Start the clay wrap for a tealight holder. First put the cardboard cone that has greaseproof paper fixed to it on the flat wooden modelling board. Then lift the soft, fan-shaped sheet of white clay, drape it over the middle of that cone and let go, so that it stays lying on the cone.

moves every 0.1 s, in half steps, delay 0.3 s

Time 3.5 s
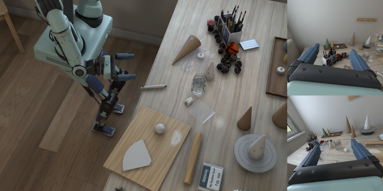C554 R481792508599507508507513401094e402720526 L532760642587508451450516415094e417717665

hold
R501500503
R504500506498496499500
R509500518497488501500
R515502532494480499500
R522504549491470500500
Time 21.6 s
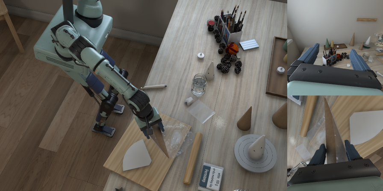C554 R502833447526596496410523463058e432756497 L532760642587508451450516415094e417717665

R493554496
R498540499502500501514
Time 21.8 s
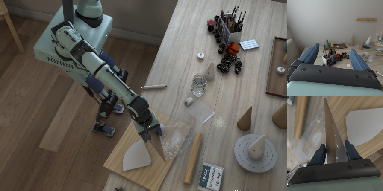C554 R500838446524597498409522466058e432758496 L532760642587508451450516415094e417717665

R498524499
hold
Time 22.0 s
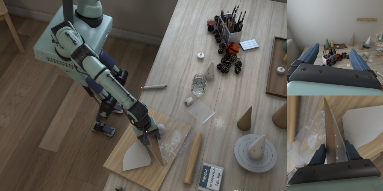C554 R498844445523597500408522467058e433762494 L532760641587508451450516415094e417717665

hold
hold
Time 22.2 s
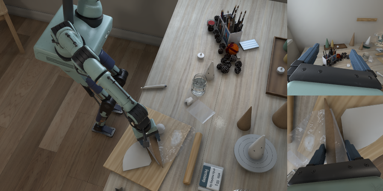C554 R498847445523597500408522468072e433764493 L532760642587508451450516415094e417717665

hold
hold
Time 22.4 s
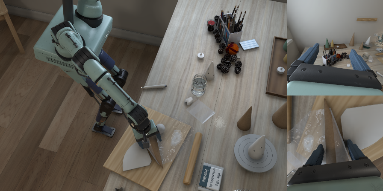C554 R498848445523597500408522468072e434765493 L532760641587508451450516415094e417717665

R496476500497500501500
R489448499496500500500
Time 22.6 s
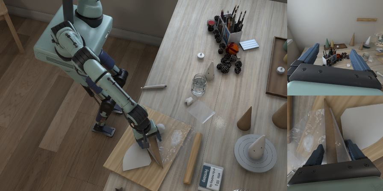C554 R498848445523597500408522467072e434765493 L532760642587508451450516415094e417717665

R479412496487500500500
R471392492476498499497
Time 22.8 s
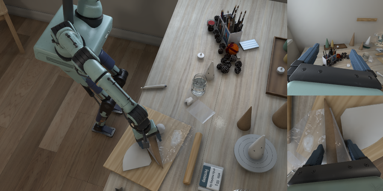C554 R498848445523597500408522467072e433765493 L532760642587508451450516415094e417717665

R458402477464498500500
R448426460457496501500
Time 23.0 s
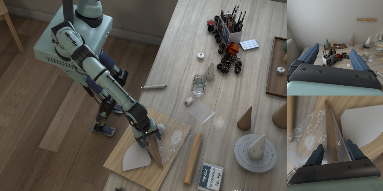C554 R497841445523597498408521467072e432760494 L532760641587508451450516415094e417717665

R438458446453496501500
R432480435451496500497
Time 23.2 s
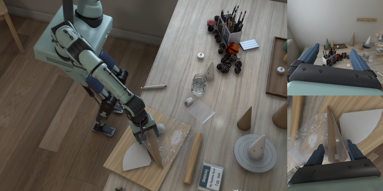C554 R495834444523597492408519465069e430756496 L532760641587508451450516415094e417717665

R425498426451496500500
R423510426453496499497
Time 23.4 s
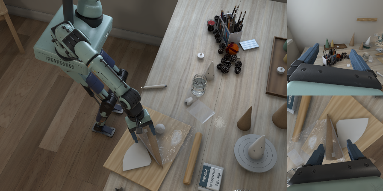C554 R490829441523595480408514462069e426748500 L532760642587508451450516415094e417717665

R433524437462496499500
R448532452474498498497
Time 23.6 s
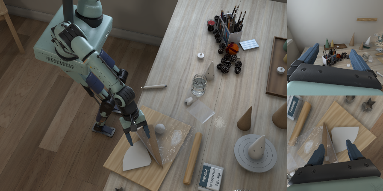C554 R485827435523592467409509460066e423743502 L532760642587508451450516415094e417717665

R467528472485498499500
R483516485494500499497
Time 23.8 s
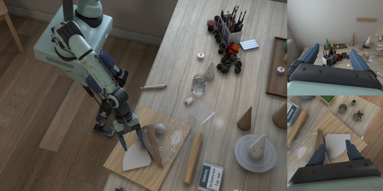C554 R478828429524586455409503458063e422741504 L532760642587508451450516415094e417717665

R494506495
R498502499
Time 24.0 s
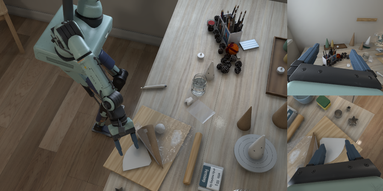C554 R474831425525583450410501457060e421740504 L532760642587508451450516415094e417717665

hold
hold
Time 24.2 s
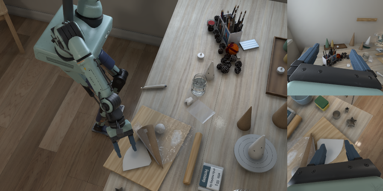C554 R473832424525582448410500457057e421741503 L532760641587508451450516415094e417717665

R502518496500498500497
R504538491
R507564486500496500497
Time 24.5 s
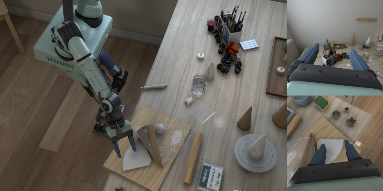C554 R473832424525582448410500457057e421741503 L532760642587508451450516415094e417717665

R510580480
R508580484500496500497
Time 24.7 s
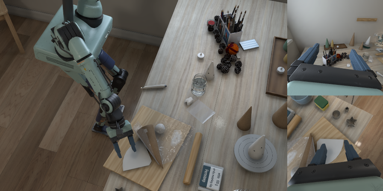C554 R473834424525582449410500457054e422742502 L532760642587508451450516415094e417717665

R505568489
R504550493500498500497
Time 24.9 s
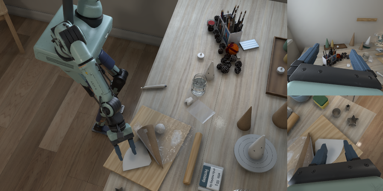C554 R474839423525582449410500456051e423744501 L532760642587508451450516415094e417717665

R501534498
R503520499500500500497
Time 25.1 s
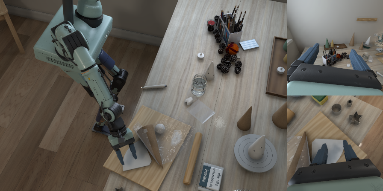C554 R475846421526582449411500455048e425749499 L532760641587508450450516415094e417717665

hold
hold
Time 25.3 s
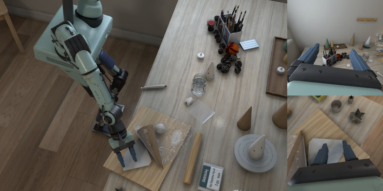C554 R475850421526582449411500455045e427752497 L532760642587508451450516415094e417717665

R500504500500500500497
hold
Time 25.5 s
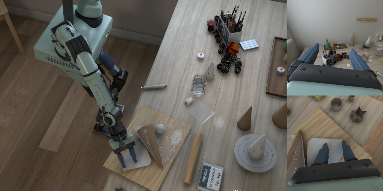C554 R475851421526582449411500455042e428753497 L532760642587508451450516415094e417717665

R499502502500500500497
hold
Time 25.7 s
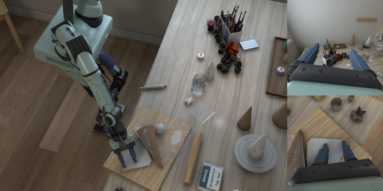C554 R475851421526582449411500455039e428753497 L532760642587508451450516415094e417717665

R500502500499500502497
hold
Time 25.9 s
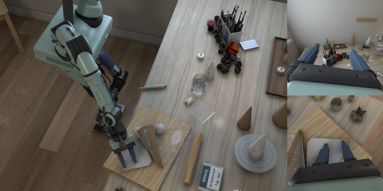C554 R475851421526582449411500455036e428753497 L532760642587508451450516415094e417717665

R500502500500500500497
hold
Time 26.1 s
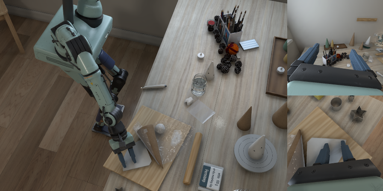C554 R475851421526582449411500455034e428753497 L532760642587508451450516415094e417717665

R498500499500500500497
hold
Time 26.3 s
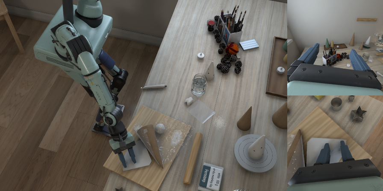C554 R475851421526582449411500455031e429753497 L532760642587508451450516415094e417717665

R500502500500500500497
hold
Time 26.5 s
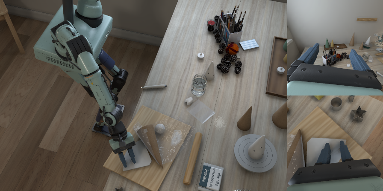C554 R475851421526582449411500455028e428753497 L532760642587508451450516415094e417717665

R500502500500500500497
hold
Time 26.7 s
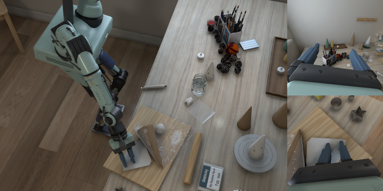C554 R475851421526582449411500455025e428753497 L532760642587508451450516415094e417717665

R500500500500500500497
hold
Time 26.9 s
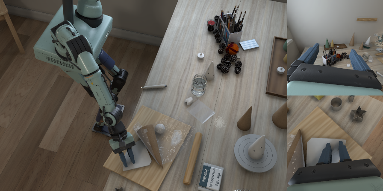C554 R475851421526582449411500455022e429753497 L532760642587508451450516415094e417717665

R501500498500500500497
hold
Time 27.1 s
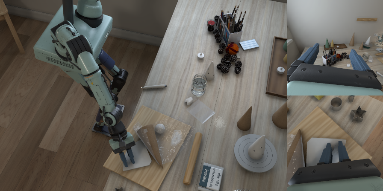C554 R475851421526582449411500455019e429753497 L532760642587508451450516415094e417717665

R501502498500500500497
R500502500
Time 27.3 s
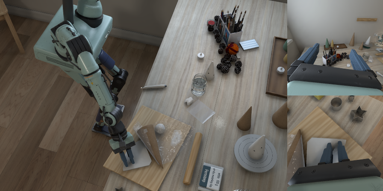C554 R475851421526582449411500455017e429753497 L532760642587508451450516415094e417717665

R500502500500500500497
hold
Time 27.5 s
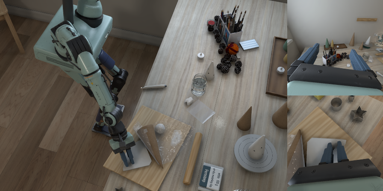C554 R475851421526582449411500455014e429753497 L532760642587508451450516415094e417717665

R500500500500500500497
hold
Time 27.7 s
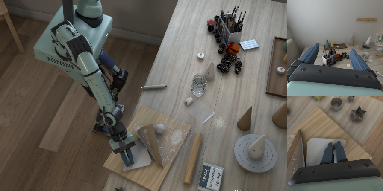C554 R475851421526582449411500455011e429753497 L532760642587508451450516415094e417717665

R500500500500500500497
hold
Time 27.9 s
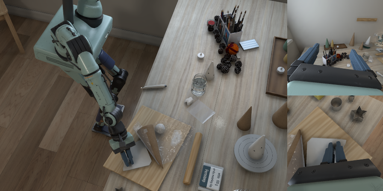C554 R475851421526582449411500455007e429753497 L532760642587508451450516415094e417717665

hold
hold
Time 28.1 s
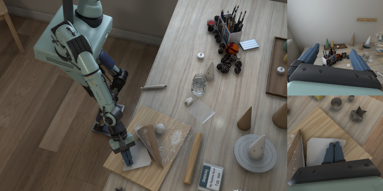C554 R475851421526582449411500455001e429753497 L532760642587508451450516415094e417717665

R516466508502500501500
R534432517505500503500
R553402529507500504500
R562396538509500504500
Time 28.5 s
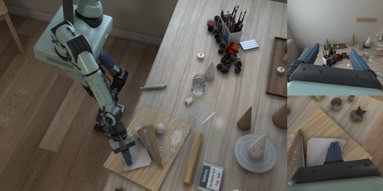C554 R475851421526582449411500455001e429753497 L532760642587508451450516415094e417717665

R568400543511500505500
R572406548513500506500
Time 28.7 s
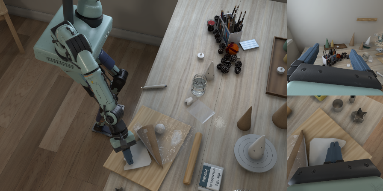C554 R478845422525583450411500455001e427749499 L532760641587508451450516415094e417717665

R579420553514500507500
R587440559514500507500
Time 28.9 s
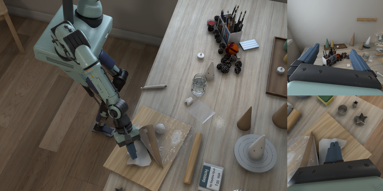C554 R481839424525584451411500455001e426748500 L532760642587508451450516415094e417717665

R592478562516500508500
R593516560516500508500
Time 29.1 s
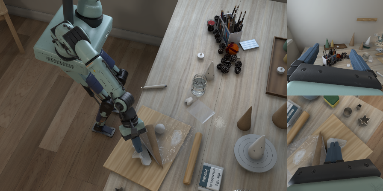C554 R489829429523586455411500455001e428745503 L532760641587508451450516415094e417717665

R583554553514500507500
R569576541513500506500
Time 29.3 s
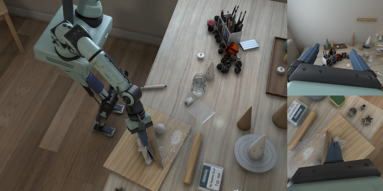C554 R494825433521588458411500455001e429745503 L532760642587508451450516415094e417717665

R553590529509500504500
R541596521507500504500
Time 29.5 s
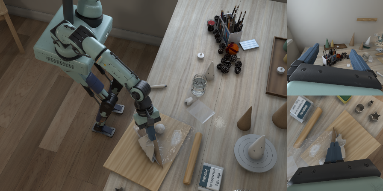C554 R501825438519590462411500455001e434748504 L532760642587508451450516415094e417717665

R531586514505500503500
R524570510
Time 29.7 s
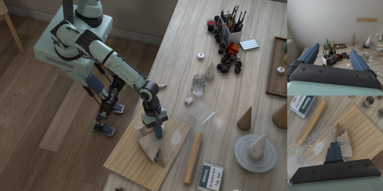C554 R509832442517592466411500455001e441756503 L532760642587508451450516415094e417717665

R514544507
R504532504504500502500
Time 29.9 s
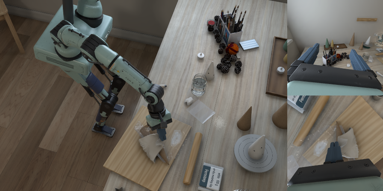C554 R511838443516593467411500455001e443759502 L532760642587508451450516415094e417717665

hold
hold
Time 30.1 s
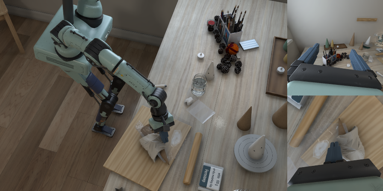C554 R514843444516593468411500455001e446763502 L532760642587508451450516415094e417717665

hold
hold
